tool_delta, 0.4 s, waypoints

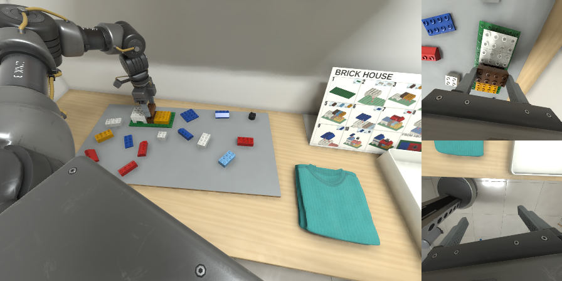R 486 322 -70, 0 100 0, 100 0 10, 110. L -263 527 604, 0 100 0, 6 0 100, 62. Base. Head 32 51. Camera 606, 0 78 63, 100 0 0

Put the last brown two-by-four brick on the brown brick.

R500501500500500500500 L503498516500500500490 B500500500
